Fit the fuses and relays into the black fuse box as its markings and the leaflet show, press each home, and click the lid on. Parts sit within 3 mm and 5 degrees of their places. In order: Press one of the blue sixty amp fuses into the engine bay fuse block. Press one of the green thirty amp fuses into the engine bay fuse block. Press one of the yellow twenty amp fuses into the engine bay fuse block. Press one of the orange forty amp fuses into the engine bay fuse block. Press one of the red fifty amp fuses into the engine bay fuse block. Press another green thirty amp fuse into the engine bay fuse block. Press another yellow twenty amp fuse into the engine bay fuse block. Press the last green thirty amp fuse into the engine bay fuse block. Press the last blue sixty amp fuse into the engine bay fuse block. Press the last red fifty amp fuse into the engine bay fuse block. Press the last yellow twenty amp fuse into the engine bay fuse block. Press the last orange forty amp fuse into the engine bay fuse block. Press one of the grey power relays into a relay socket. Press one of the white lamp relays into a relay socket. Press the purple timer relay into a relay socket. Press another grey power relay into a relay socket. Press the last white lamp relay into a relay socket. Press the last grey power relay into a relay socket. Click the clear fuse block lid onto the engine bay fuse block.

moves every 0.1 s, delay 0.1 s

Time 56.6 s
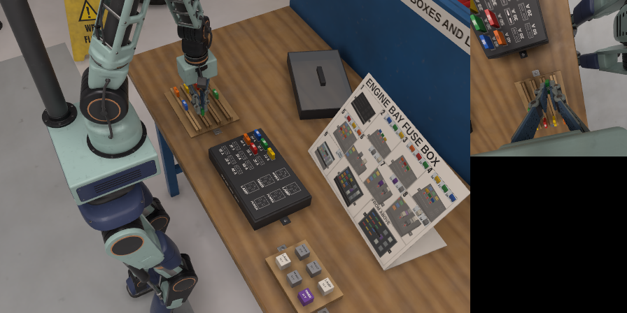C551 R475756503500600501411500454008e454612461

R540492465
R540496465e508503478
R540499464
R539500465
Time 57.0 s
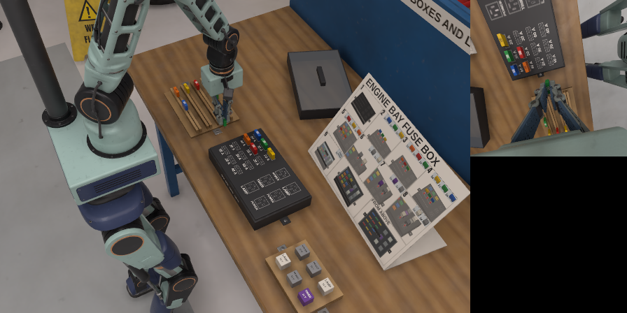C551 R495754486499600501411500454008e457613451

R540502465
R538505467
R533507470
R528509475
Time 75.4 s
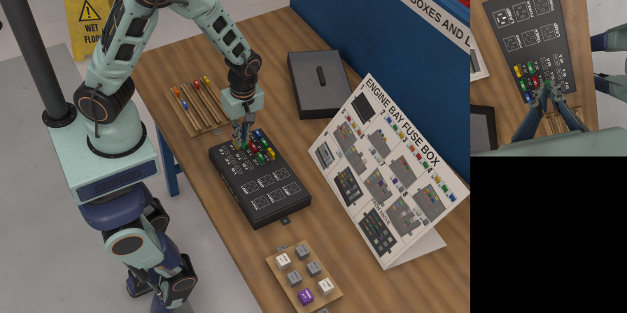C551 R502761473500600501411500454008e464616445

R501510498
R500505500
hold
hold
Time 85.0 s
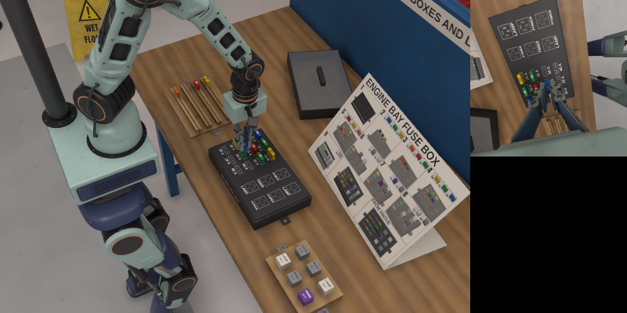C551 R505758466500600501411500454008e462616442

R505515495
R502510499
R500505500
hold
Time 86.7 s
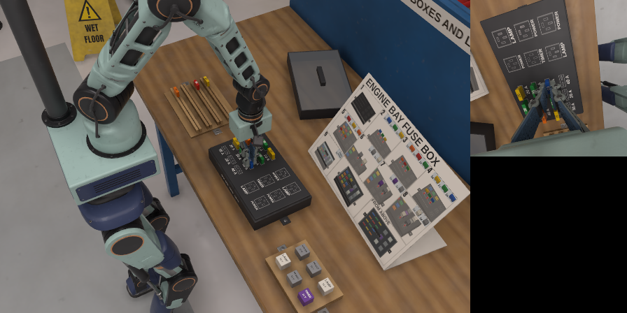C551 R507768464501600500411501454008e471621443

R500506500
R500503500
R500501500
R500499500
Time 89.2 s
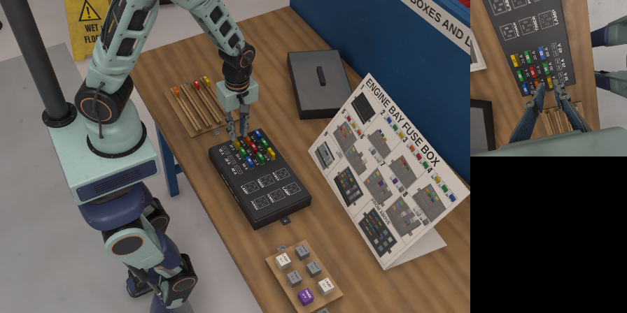C551 R496759487501600500411501454022e461614456

R477500547
R478501546
R477501547
R477500548
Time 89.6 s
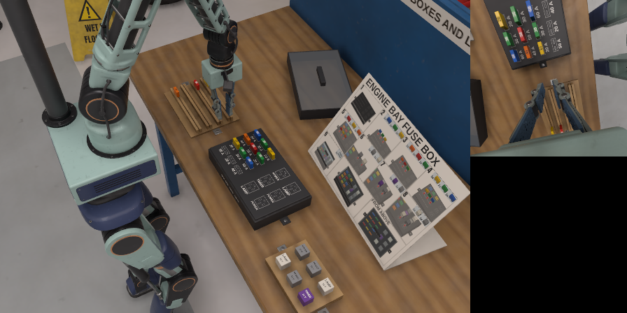C551 R486759507501600500411500454022e461615467

R477500547
R477501548
R478501547
R479503545
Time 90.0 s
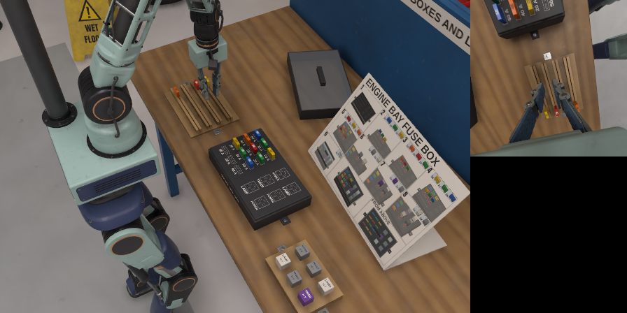C551 R476759528500600500411500454022e462618479

R479505543
R482507538
R486508530
R489511523
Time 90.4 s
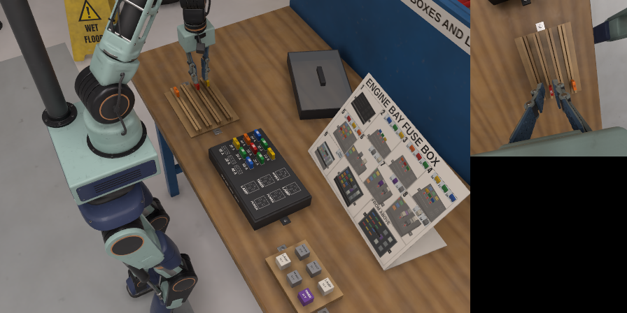C551 R467761545500600500411500454022e463624491

R493512514
R497511507
R499507502
R500503500
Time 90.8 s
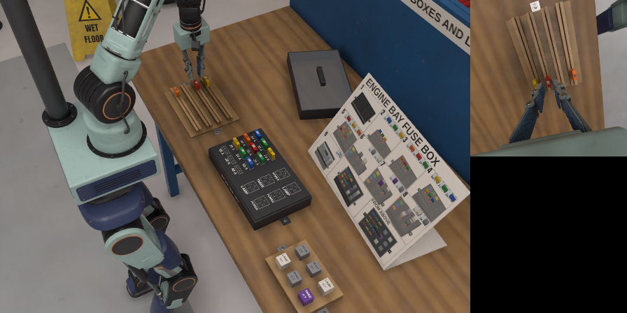C551 R465766551500600500411500454022e464627496

hold
hold
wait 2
R501507499
R501514499
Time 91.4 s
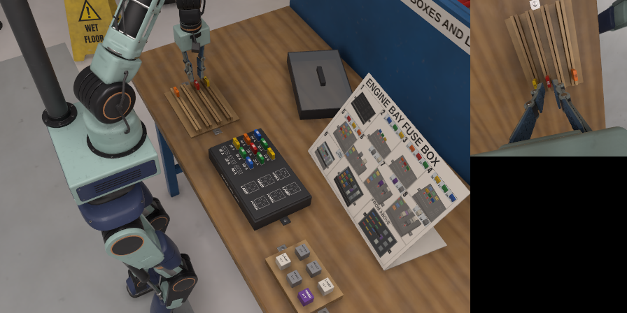C551 R465767551500600501411500454022e464628497

R500517500
R500515500
R500510500
R500506500
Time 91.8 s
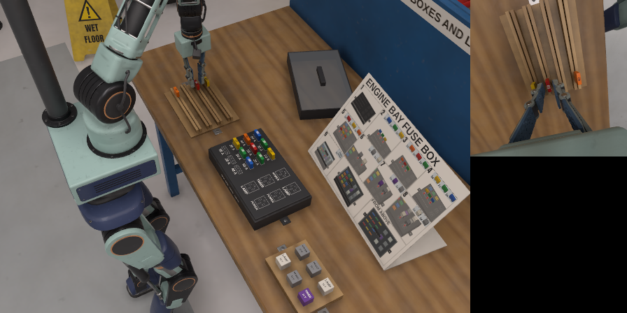C551 R465773551500600501411500454022e465631501

R501503500
hold
R500500500
R500500500500500500478
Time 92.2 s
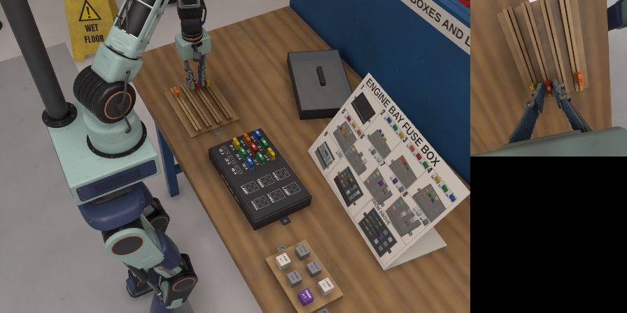C551 R465775551500600501411500454022e465631501

hold
hold
hold
hold
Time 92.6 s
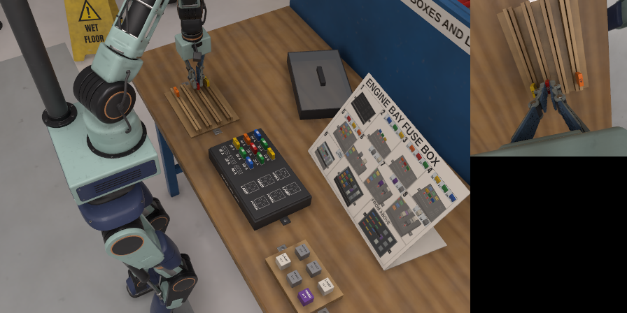C551 R465775551500600501411500454008e465631501

hold
R500499500
R500494500
R500487499
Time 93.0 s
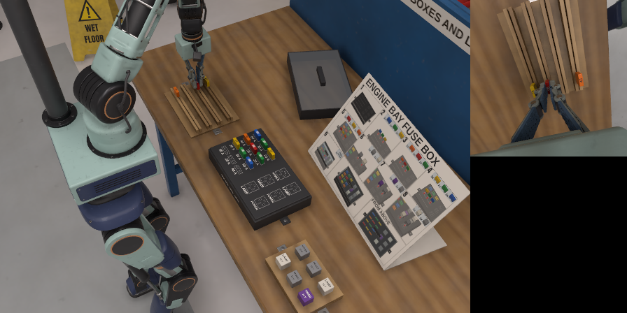C551 R465773551500600501411500454008e465631500

R501479496
R502472492
R506469480
R510471468
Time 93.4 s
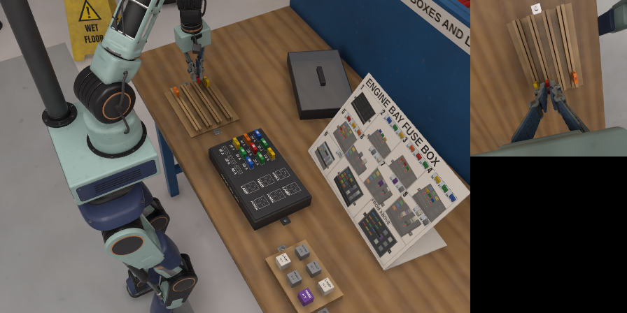C551 R467762546500600501411501454008e462623491

R514479459
R516487454
R516493452
R516496452
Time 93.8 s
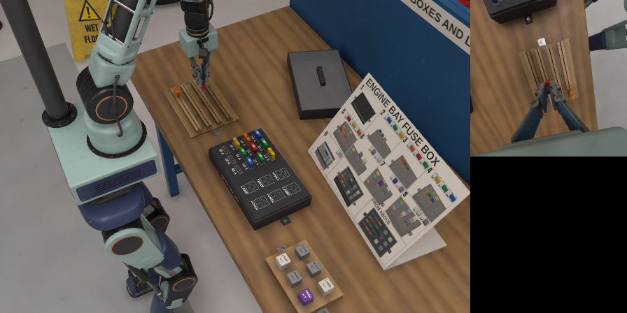C551 R473755527500600501411501454008e458615475

R517499450
R517500451
R516500451
R516501451
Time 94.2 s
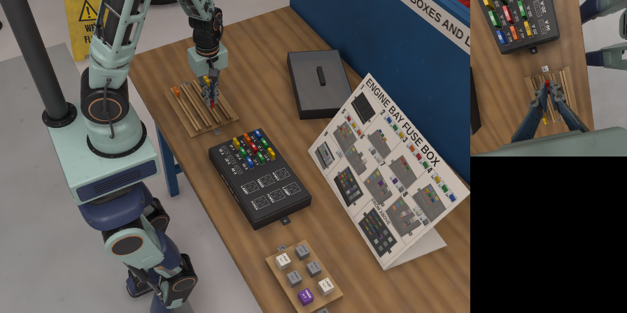C551 R481755505500600501411501454008e454612463

R516503453e497498478
R516504455
R514506459
R510509467
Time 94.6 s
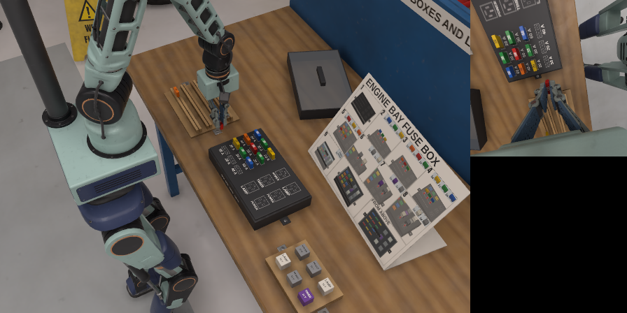C551 R488757484500600501411501454008e454611454

R508511476
R506512483
R503511491
R501509497
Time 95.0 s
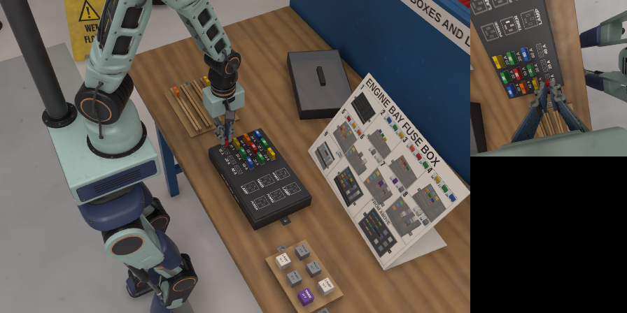C551 R490762478500600501411500454008e459614452

R500505500
hold
hold
hold
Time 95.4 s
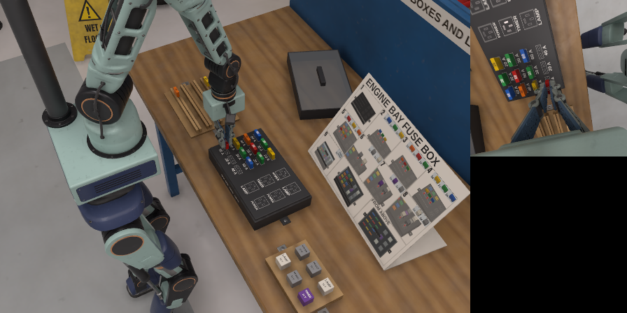C551 R490763478500600501411501454008e460614453

hold
R500502500500500499500
R501504499
R501505499
R500506500
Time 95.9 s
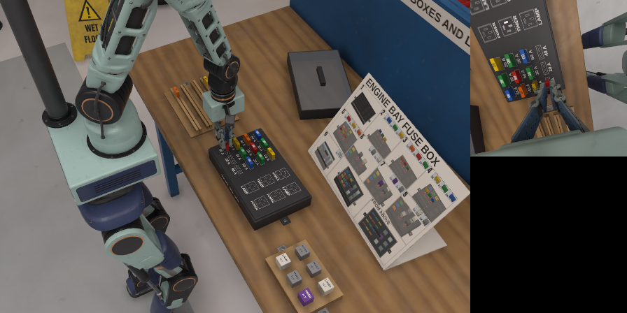C551 R490765478501600501411501454008e462615453

R500507500
R500508500
R500510500
R500510500
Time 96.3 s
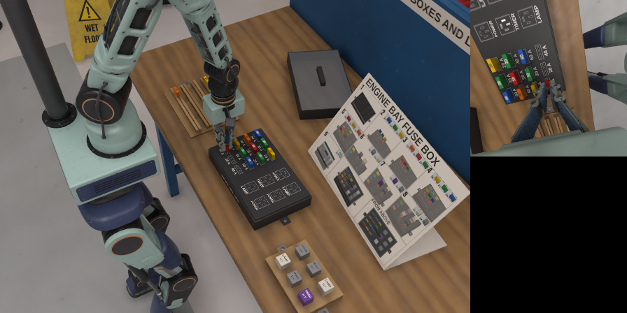C551 R490767478501600501411502454008e464616455

R501510500
R501508500500500500500
R501506500
R500503500
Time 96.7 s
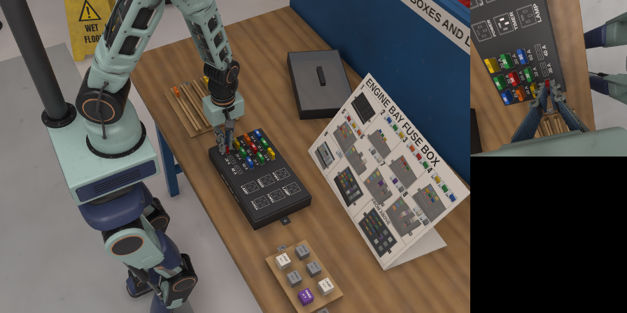C551 R490768478501600501411502454008e465616455

R500501500
R500499500
R500498500
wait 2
R500500500
hold
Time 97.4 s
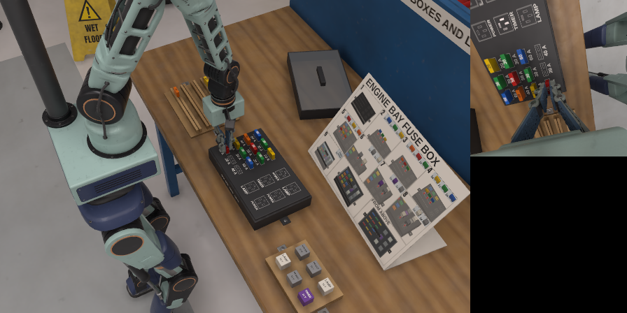C551 R490768478501600501411502454008e465616455

hold
hold
R500500500500500500514
hold
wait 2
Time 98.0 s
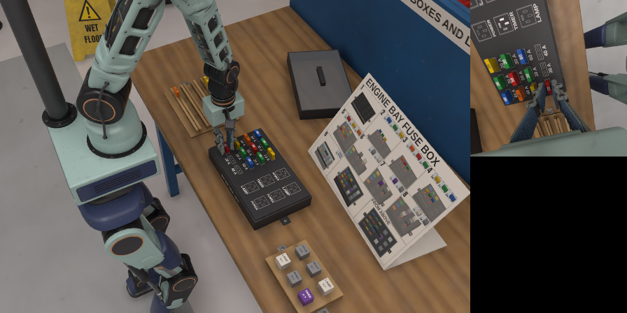C551 R490768478501600501411502454022e465616455

R500497500
R500490500
R499485504
R496482515
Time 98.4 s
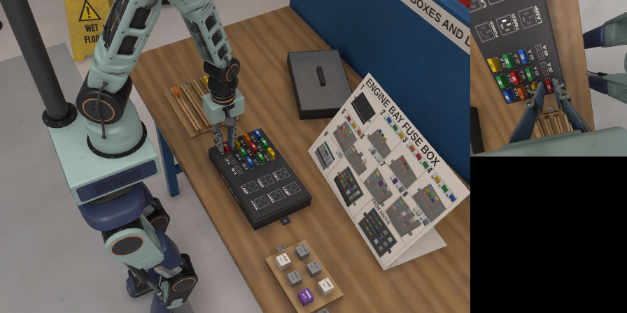C551 R490764478502600501411502454022e461614454

R494484529
R491489542
R489493551
R489496554
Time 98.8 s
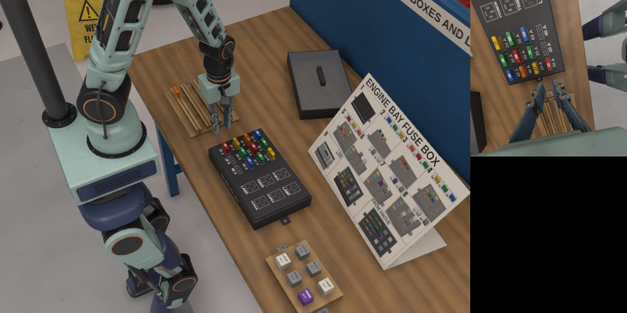C551 R486759495502600500411502454022e457613460

R489498554501500501500
R488500555
R489501554
R488501554
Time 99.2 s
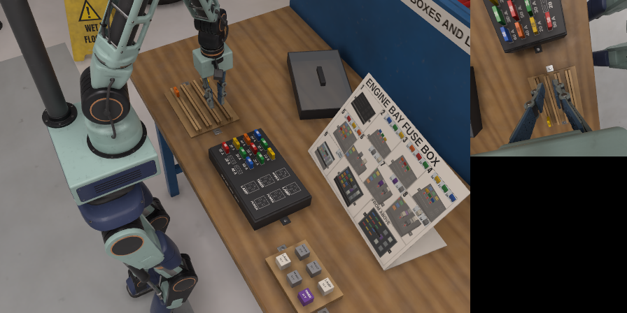C551 R481758519501600500411501454022e461616472

R488501553
R488502553
R489505550501500501500
R491507543
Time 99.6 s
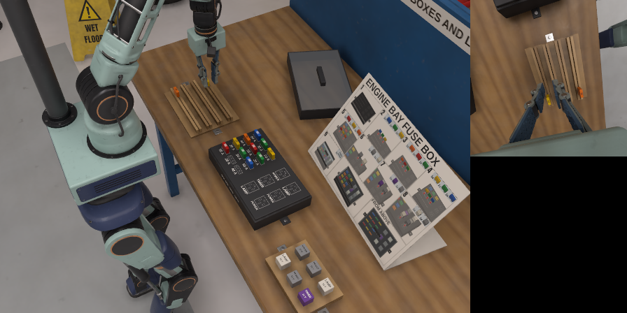C551 R475760544500600500411500454022e465623486

R493509535
R494512527
R496513518
R499511508
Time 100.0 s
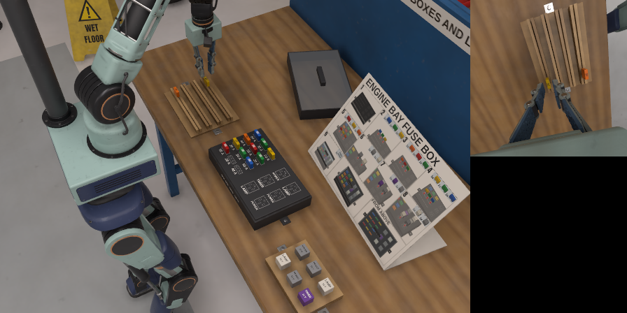C551 R473764554500600500411500454022e467629495

R500508502
hold
hold
hold
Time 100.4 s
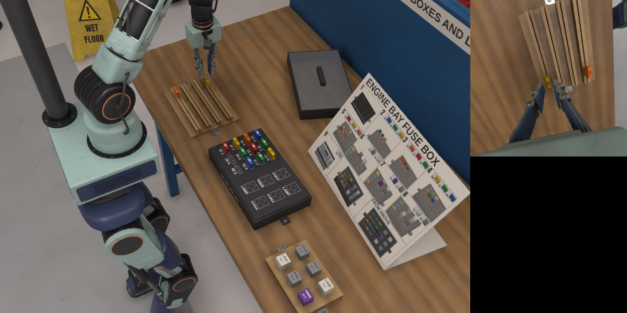C551 R473766555500600501411500454022e468630497

hold
hold
R500507500
R500514500
R500516500
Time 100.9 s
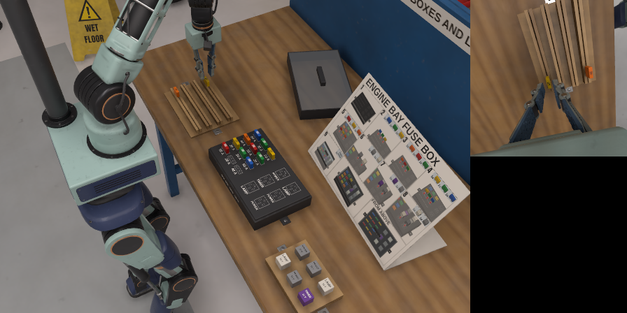C551 R473770555499600501411500454022e468632498

R500514500
R500511499
R500507500
hold
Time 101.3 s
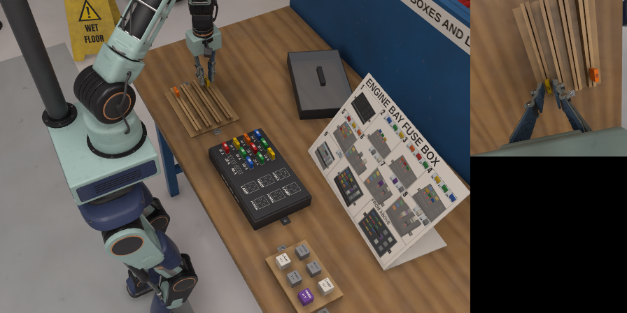C551 R473774555499600501411500454022e469634501

hold
R500500500500500500478
hold
hold
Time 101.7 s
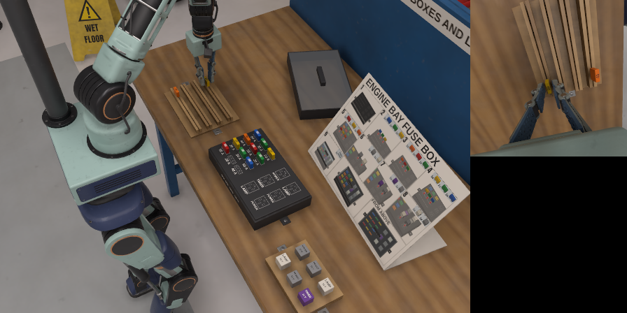C551 R473775555500600501411500454009e469634501

hold
hold
hold
R500499500
R500494500
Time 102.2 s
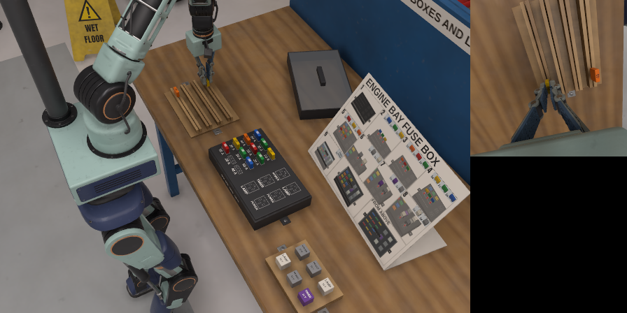C551 R473774555500600501411500454008e469634501

R500487499
R501478497
R502470492
R505468479
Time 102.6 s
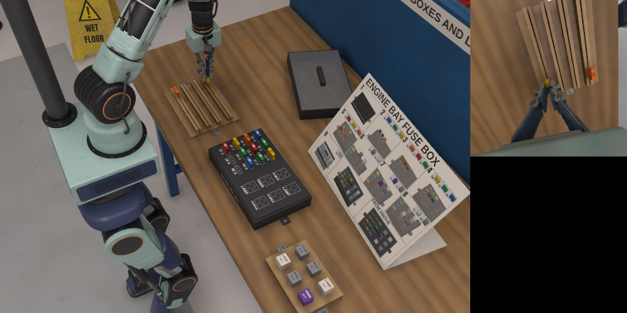C551 R474765553500600501411501454008e467629495

R508470467
R510477457
R512485452
R513492450
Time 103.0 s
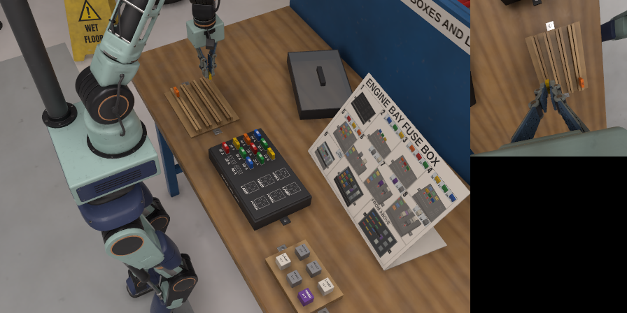C551 R477756539500600502411501454008e462619479

R513496449
R513499449
R512500450
R512500450
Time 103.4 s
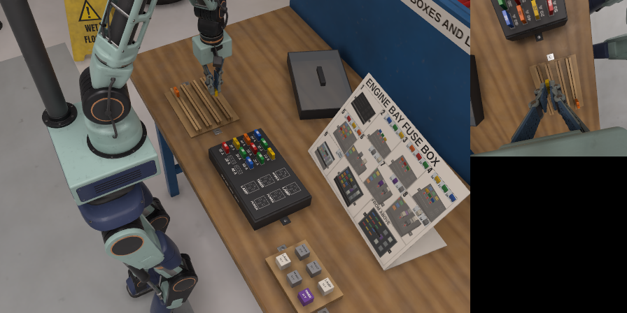C551 R483754516500600502411501454008e458614466

R513500448
R513500449
R512501449
R512502451
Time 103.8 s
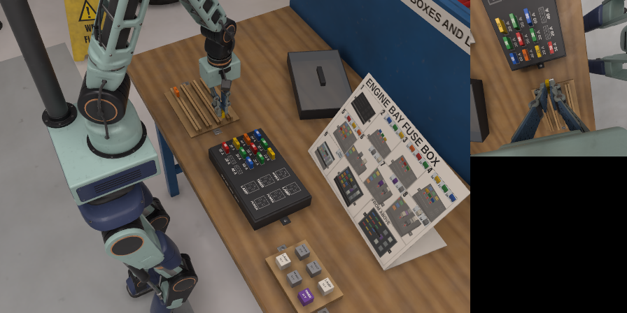C551 R489754494500600502411501454008e453611457

R512504452
R510507458e503502483
R509510465
R506513476498500499500
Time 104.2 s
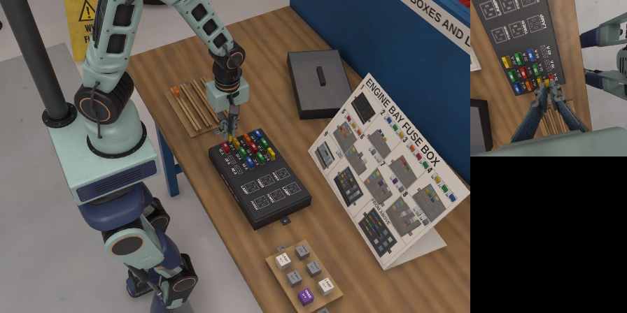C551 R493757474500600502411501454008e455612449

R504515486
R501514494
R501509498
R500504500
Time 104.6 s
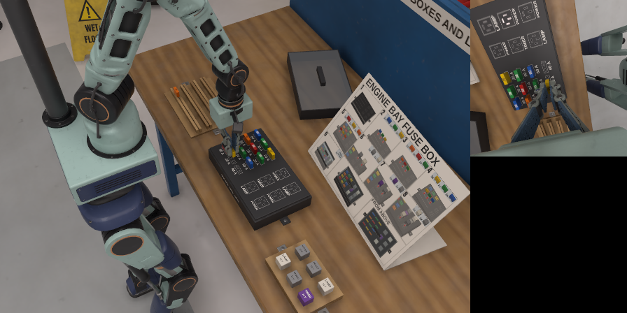C551 R495763469500600500411500454008e460614448

R500501500
hold
R500500500
hold
hold
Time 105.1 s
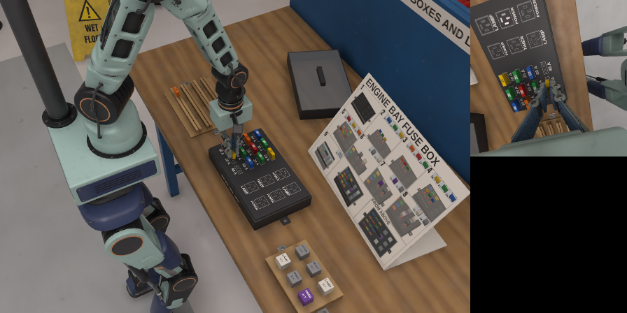C551 R495763469501600500411501454008e460614449

R500502500
R500505500500500501500
R500506500
R500506500
R500507500
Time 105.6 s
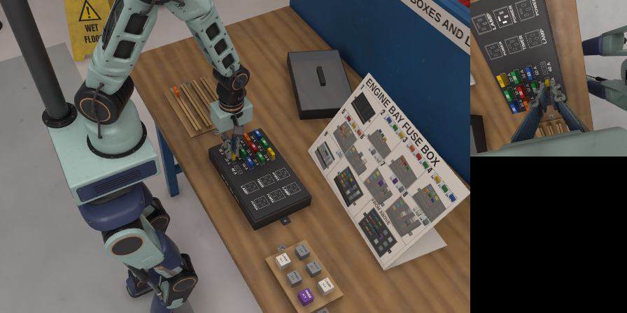C551 R495765469500600500411500454008e463616449

R500508500
R500510500
R500510500
R500511500
